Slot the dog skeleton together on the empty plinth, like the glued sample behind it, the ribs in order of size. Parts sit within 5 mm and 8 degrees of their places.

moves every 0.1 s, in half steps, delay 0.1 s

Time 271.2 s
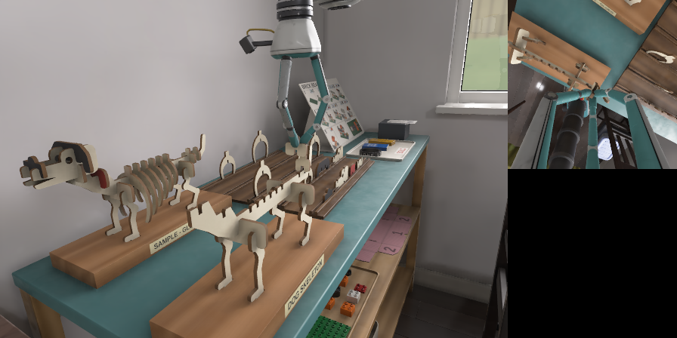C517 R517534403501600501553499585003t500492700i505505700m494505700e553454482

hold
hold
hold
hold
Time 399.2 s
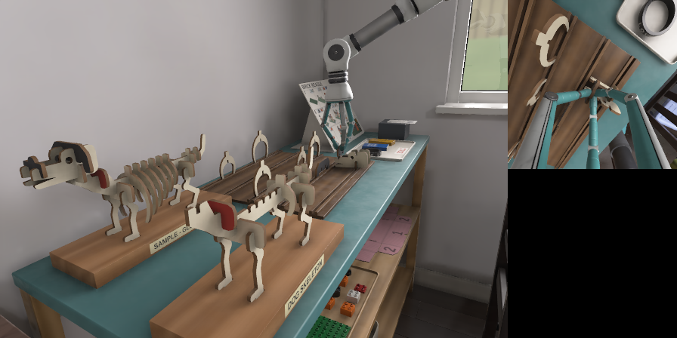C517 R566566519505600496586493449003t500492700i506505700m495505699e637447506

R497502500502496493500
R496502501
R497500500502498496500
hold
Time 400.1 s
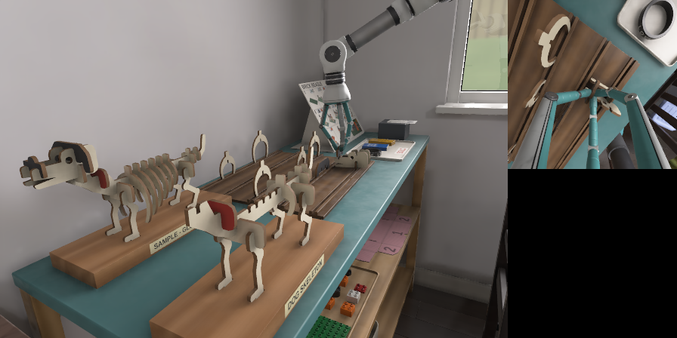C517 R565566520509600498586491450003t500492700i506505700m495505699e635448506

R503504500497502500500
R503506498
R502508496
R502508496
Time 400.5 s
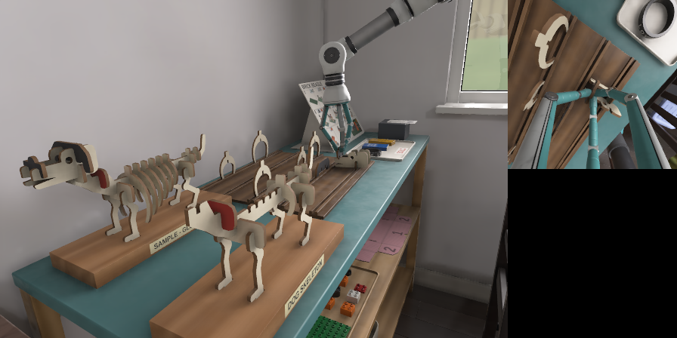C517 R565567520509600496586490450003t500492700i506505700m495505699e634448506

R502508496
R502510496
R502512496499500498500
R502514496499500496500
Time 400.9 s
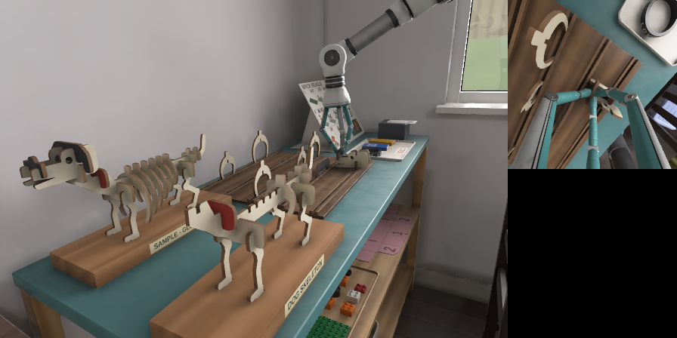C517 R565569520509600496586490450003t500492700i506505700m495505699e634449507

R502516499
R502518499499500496500
R503514498498500497500
R503510498
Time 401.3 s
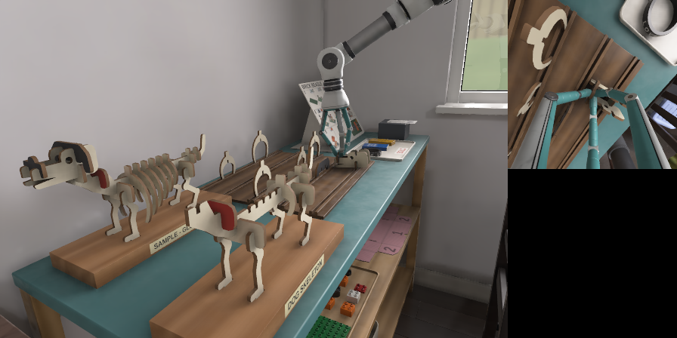C517 R565571520511599496586488450002t500492700i505505699m495505699e631450507

R503502498
R503496498
hold
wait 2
R503502498
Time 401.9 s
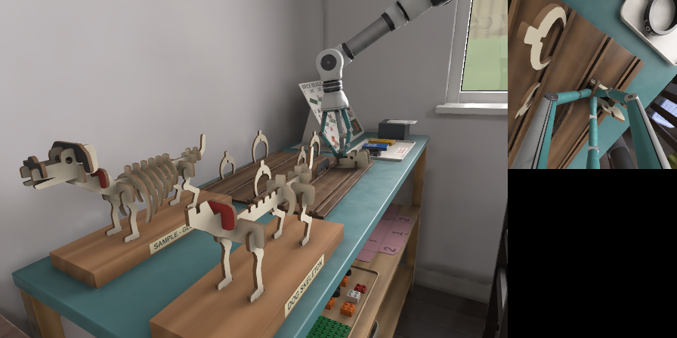C517 R565572519512599495586487450002t500492700i505505699m495505699e630450507

R503506498
hold
hold
R503502498
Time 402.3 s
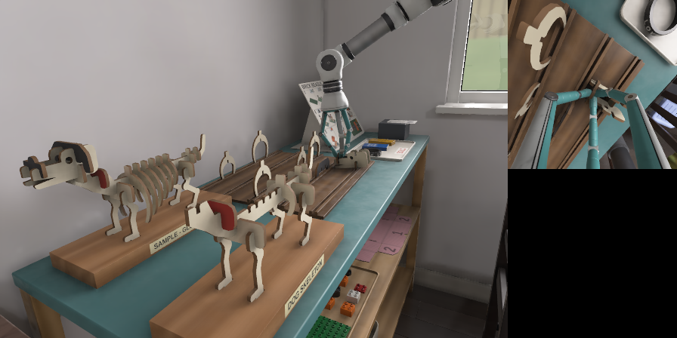C517 R565572519511599495586487450002t500492700i505505699m495505699e630450507

R503500498
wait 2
Rt500501499i500498500m500498500
Rt500501500i500499500m500499500
Rt500501500i501500500m499500500
Rt500500499i501500500m499500500
Rt500499500i502501500m499501500
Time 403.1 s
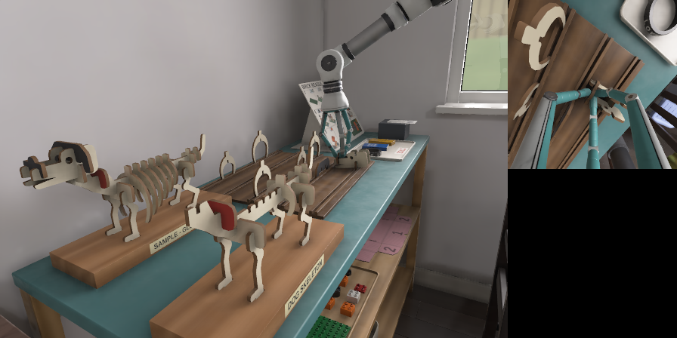C517 R565572520512599495586487450006t500490701i506506700m494506699e630450507

Rt500498500i503501500m498501500
Rt500495500i506502500m494502500
Ri507501500m492502500
Rt500498499i508501500m491502500
Ri507501501m491501502
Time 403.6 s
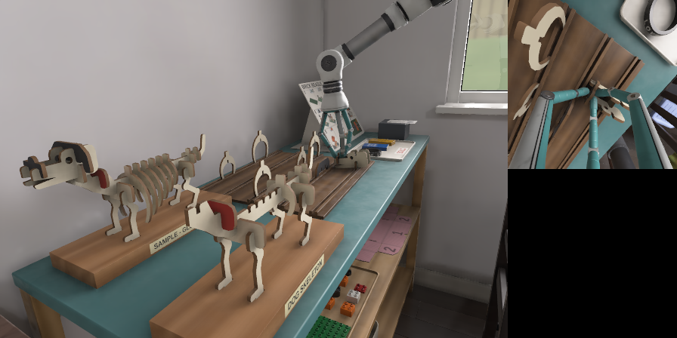C517 R565572520512599495586487450012t500485700i509508699m492507698e630450507

R503496498i507501501m492501502
R500482497i507501502m492501503
R498466494m492501502
R484452479502500503500m493502502e516496498
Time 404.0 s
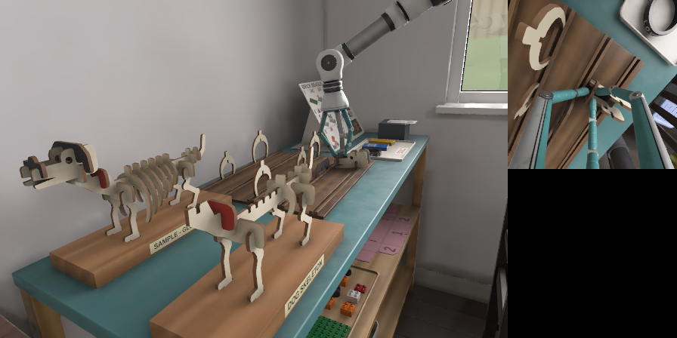C517 R565572520512599495586487450017t500485699i513507699m488507698e631450507

R468444461503500508500i498499500m502500500e516500498
R447454437506502511500i496499500m505499500
R436468423507502512500
R432486421505502514500m503499499
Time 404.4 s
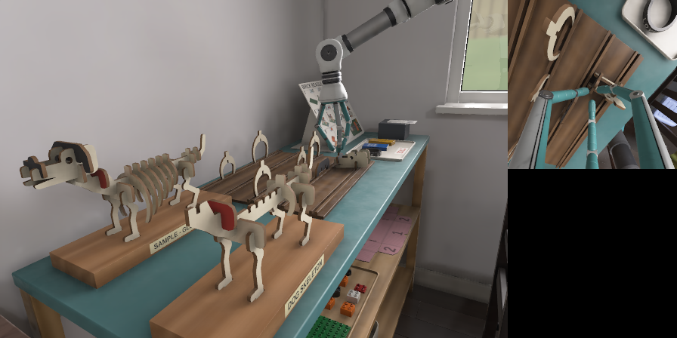C517 R561565515509600496586491449020t500485699i515507700m484508700e633449507

R436498425505502514500
R453510441
R469518459503500508500
R483516478
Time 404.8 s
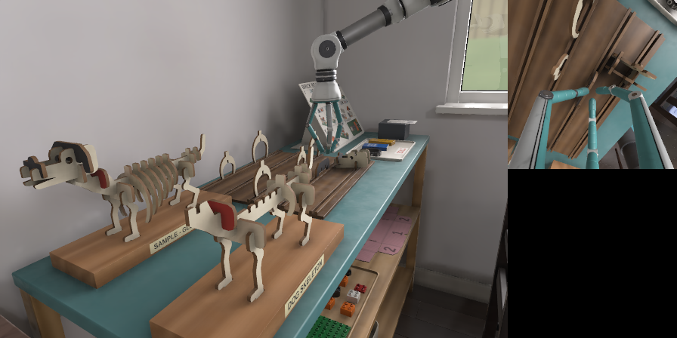C517 R551564504502600499586498448017t500485699i513507700m487507699e629451507

hold
hold
hold
hold
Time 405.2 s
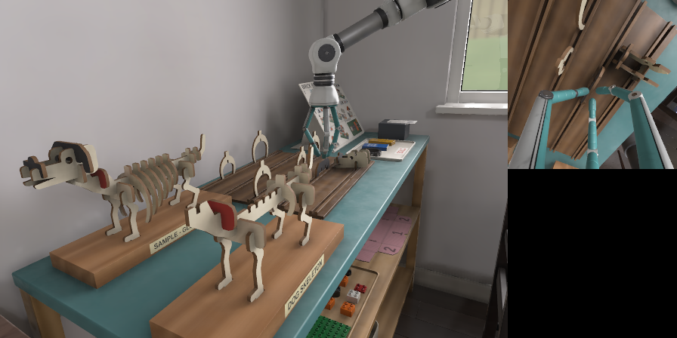C517 R548566501500600500586500448017t500485699i513507700m487507699e627452507

R504504499t500497500i502502499m497502500
R504512499
R506520498i502501500
R503524498
R503522498
